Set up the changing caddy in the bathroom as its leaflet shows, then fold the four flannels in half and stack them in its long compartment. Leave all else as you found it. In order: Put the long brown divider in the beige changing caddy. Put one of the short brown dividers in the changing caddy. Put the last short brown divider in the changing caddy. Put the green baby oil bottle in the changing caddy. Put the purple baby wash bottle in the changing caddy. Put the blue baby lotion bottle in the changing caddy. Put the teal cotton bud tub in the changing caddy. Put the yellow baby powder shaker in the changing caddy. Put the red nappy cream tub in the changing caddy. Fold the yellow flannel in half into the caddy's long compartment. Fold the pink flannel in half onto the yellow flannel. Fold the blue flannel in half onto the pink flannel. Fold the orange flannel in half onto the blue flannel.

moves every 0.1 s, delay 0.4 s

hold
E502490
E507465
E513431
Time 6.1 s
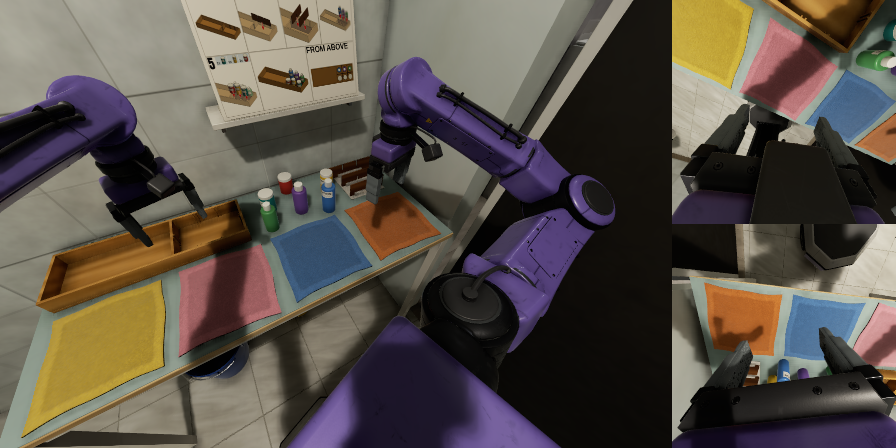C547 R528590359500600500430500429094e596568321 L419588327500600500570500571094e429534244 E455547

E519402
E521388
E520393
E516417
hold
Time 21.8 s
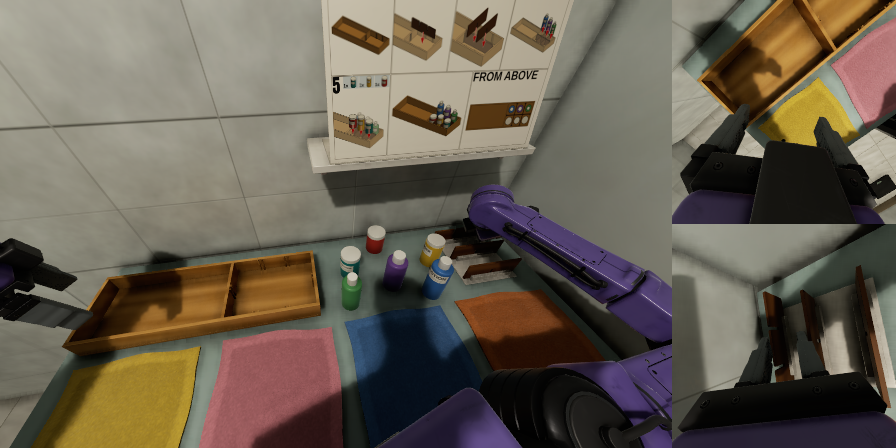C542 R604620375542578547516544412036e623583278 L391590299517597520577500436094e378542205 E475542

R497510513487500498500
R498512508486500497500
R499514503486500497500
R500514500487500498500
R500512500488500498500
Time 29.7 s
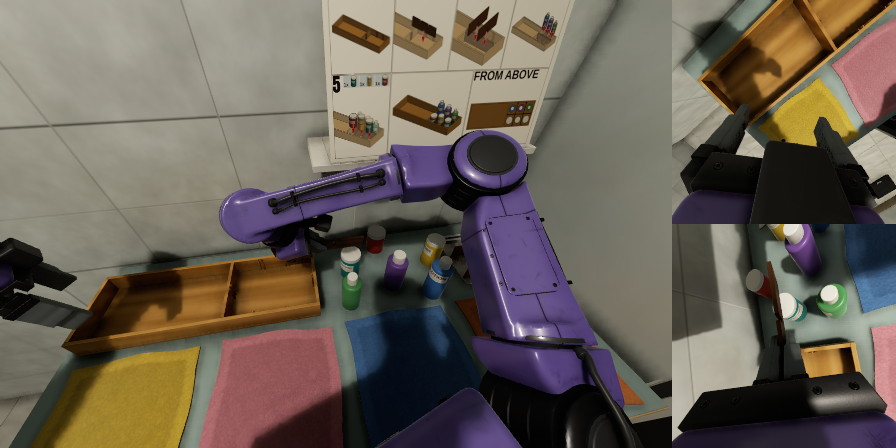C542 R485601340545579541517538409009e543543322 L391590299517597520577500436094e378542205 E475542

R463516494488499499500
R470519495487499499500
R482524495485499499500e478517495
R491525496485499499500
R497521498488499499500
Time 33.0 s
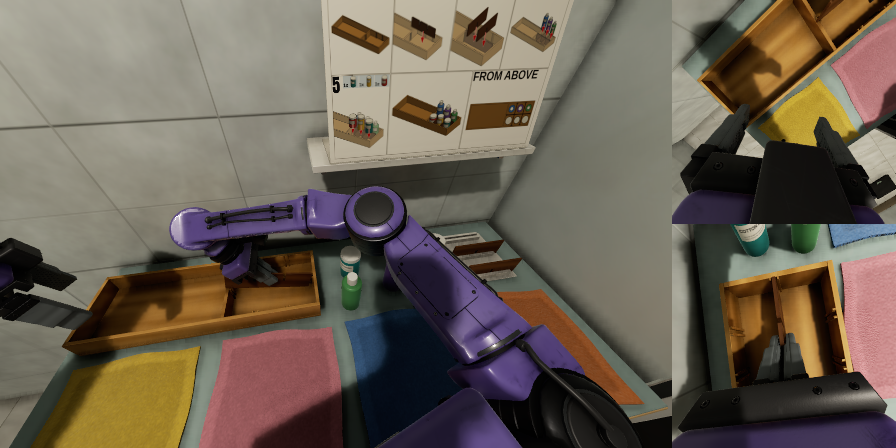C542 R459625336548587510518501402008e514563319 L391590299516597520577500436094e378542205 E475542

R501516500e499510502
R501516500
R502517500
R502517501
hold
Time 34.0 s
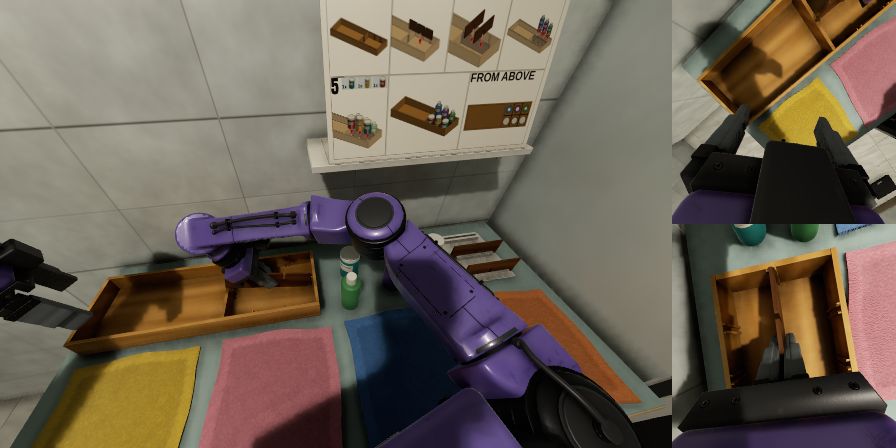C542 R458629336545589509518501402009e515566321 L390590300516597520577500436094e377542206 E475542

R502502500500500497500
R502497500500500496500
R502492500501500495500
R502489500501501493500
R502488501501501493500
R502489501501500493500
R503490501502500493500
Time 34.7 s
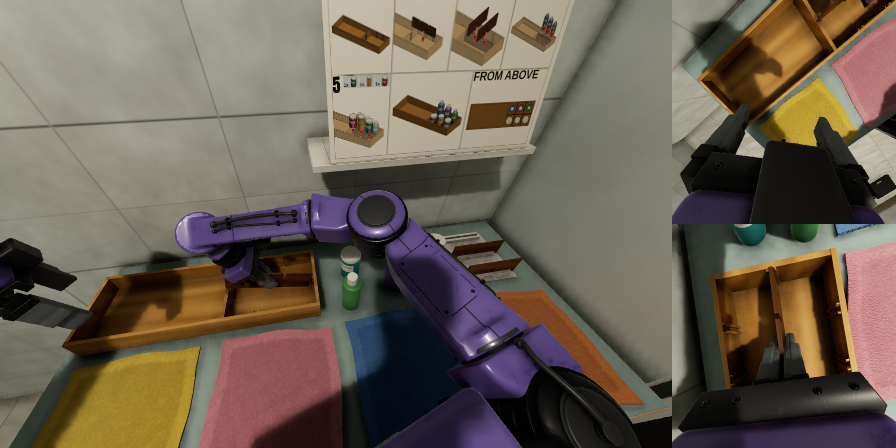C542 R459628335547588509518500402009e515564319 L391590299517597520577500436094e378542205 E475542

R503491500502500492500
R502491500502500492500
R502492500501500493500
R502494501501500495500
R501496501
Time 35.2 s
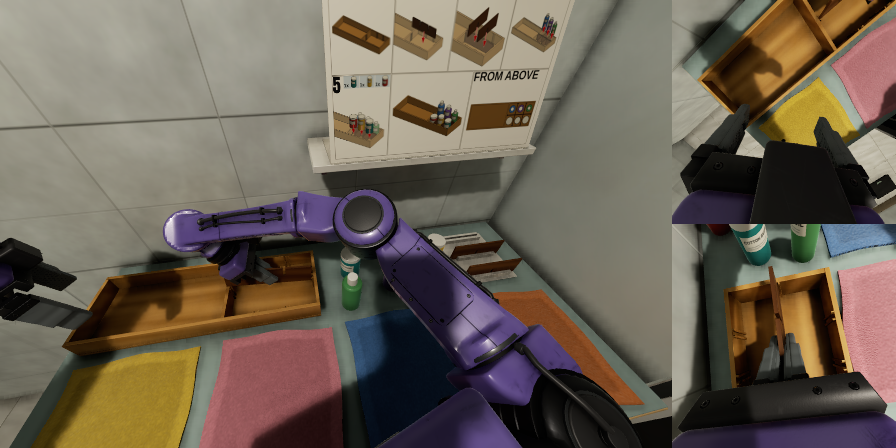C542 R460623335557581510518500402009e509561314 L391590299517597520577500436094e378542205 E475542

hold
hold
hold
R501503499
R501505499
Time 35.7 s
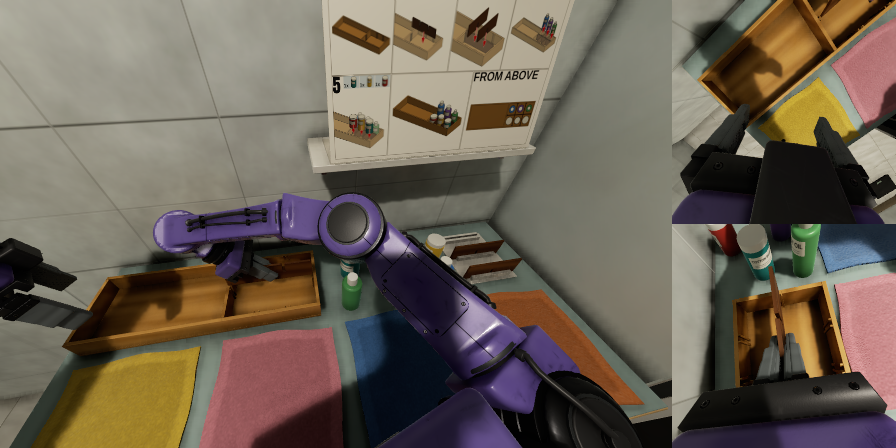C542 R461620335564576512518500402009e506560311 L391590299517597520577500436094e378542205 E475542

R501505500
R500505500
R500504500
R500504500
R500503500
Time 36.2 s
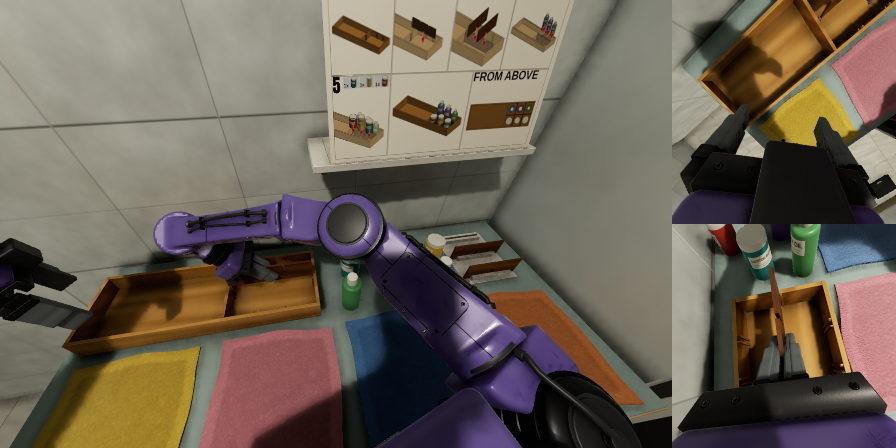C542 R461622335564576512518500402009e506560312 L391590299517597520577500436094e378542205 E475542

R500503500
hold
hold
hold
R501503500
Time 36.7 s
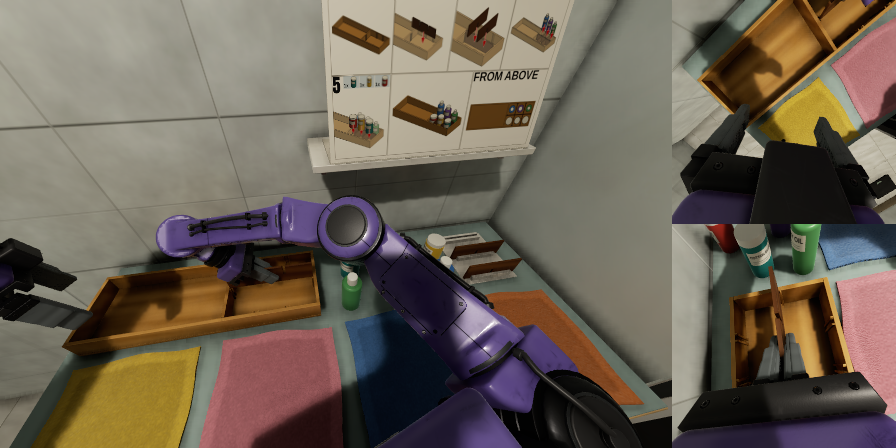C542 R461623335564576512518500402009e506561312 L391590299517597520577500436094e378542205 E475542

R501505500
R501509500
R500511500
R500512500
R500512500
R500511500
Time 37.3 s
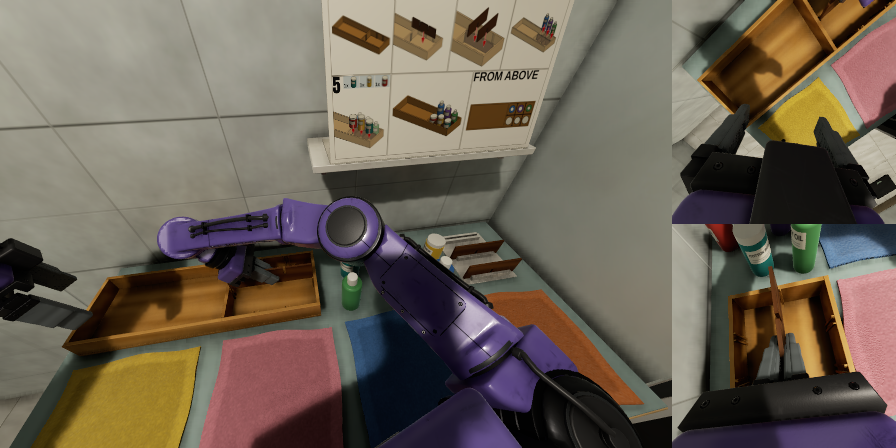C542 R461625335564576512518500402009e506563312 L391590299517597520577500436094e378542205 E475542

R500510500
R500509500
R500509500
R500508500
R500506500
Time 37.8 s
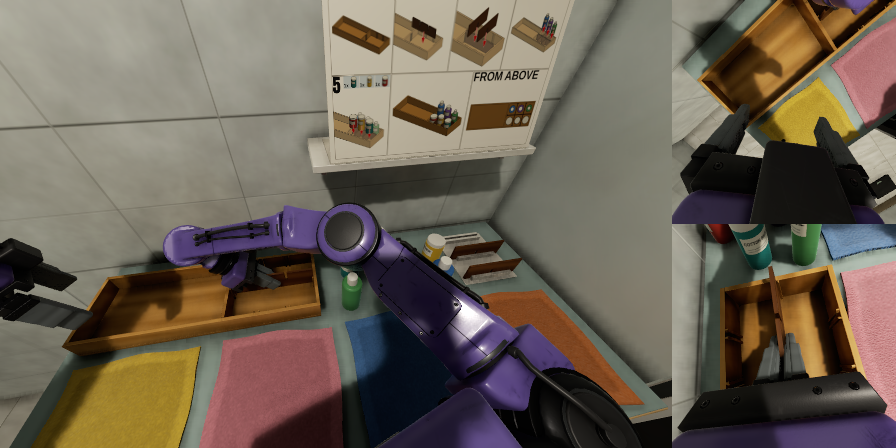C542 R461630335564576512518500402009e505566312 L391590299517597520577500436094e378542205 E475542

R500505500
R500504499
hold
hold
hold
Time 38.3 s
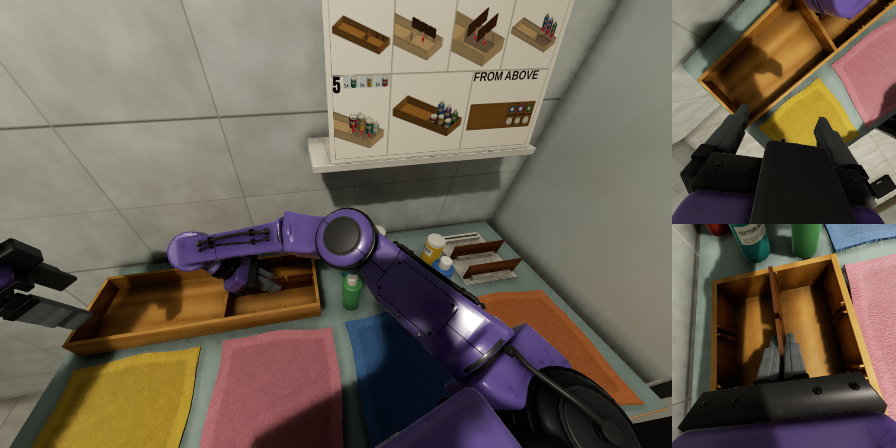C542 R461634335564576512518500402009e505568312 L391590299517597520577500436094e378542205 E475542

R501503500499500500507
hold
R501502500499500500510
R501501500500500500507
R501500500500500499508
hold
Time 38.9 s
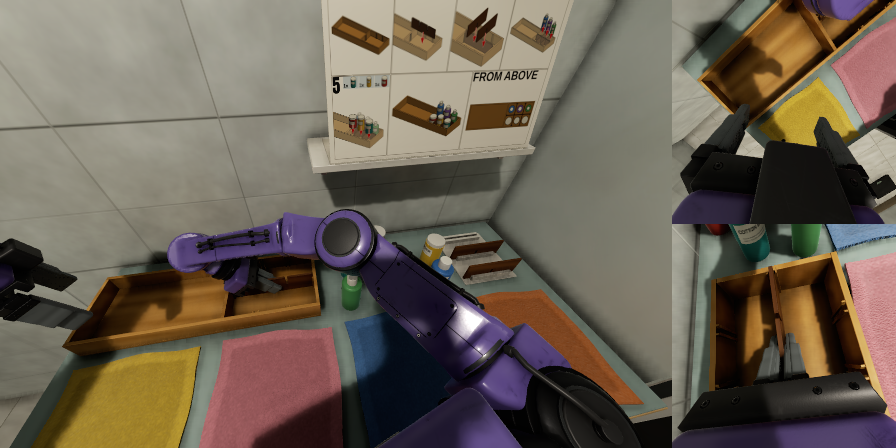C542 R461634336564576512518500402009e505568313 L391590299517597520577500436094e378542205 E475542

R501499499500500500512
hold
hold
hold
hold
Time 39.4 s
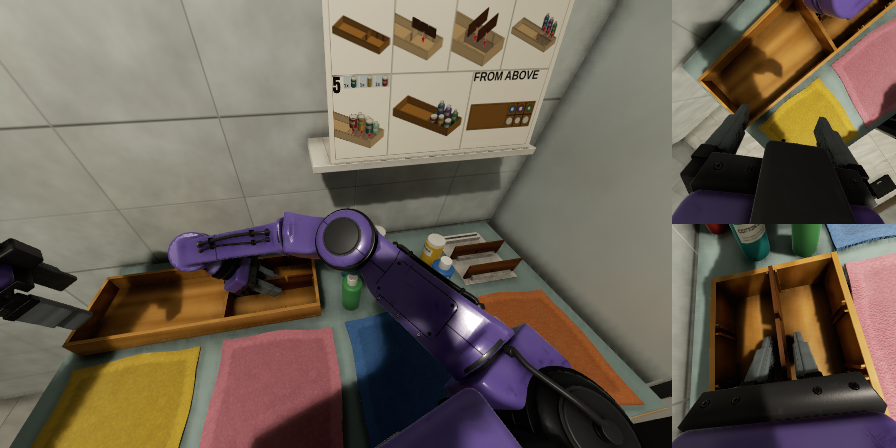C542 R461634335564576511518500402032e505568313 L391590299517597520577500436094e378542205 E475542

hold
R499494500501500500500
R499487500502500502500
R498478500503500503500
R498472500505500505500
R501467500506499506500
R506465501508499506500e521470505
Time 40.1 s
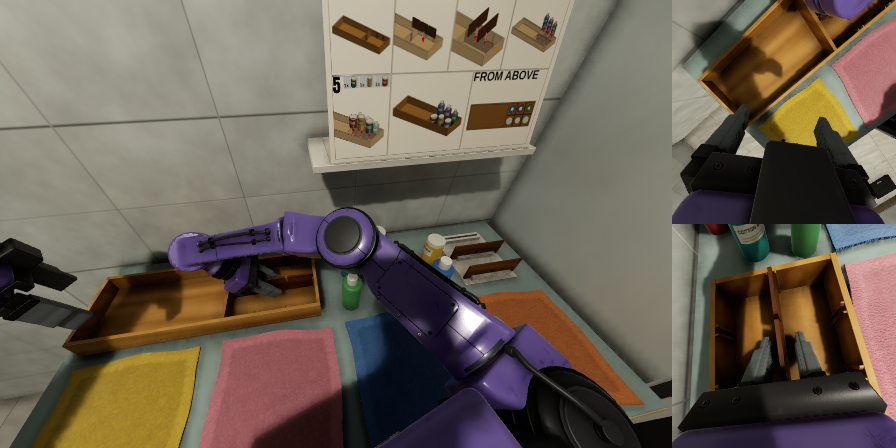C542 R461633335563576512518501402032e505566312 L391590299517597520577500436094e378542205 E475542

R516466502510499507500e530468509
R526469503513500507500e539466510
R535471504515499507500e546465509
R541472504516499507500e550467507
R544474504516499507500e553471504
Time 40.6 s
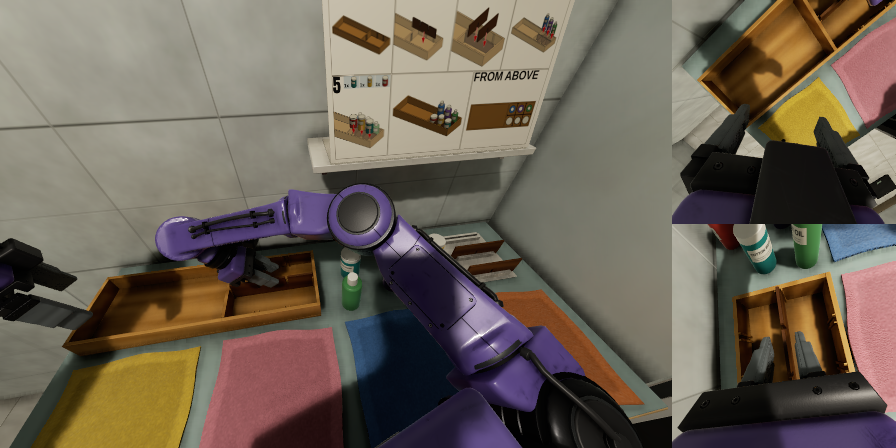C542 R462619335556580520518512402032e514553315 L391590299517597520577500436094e378542205 E475542

R547476505515499506500e554475502
R550481506512500504500e555482501
R553485507508500503500e556488500
R555490508506500502500e558495499
R557492509504500501500e559500497
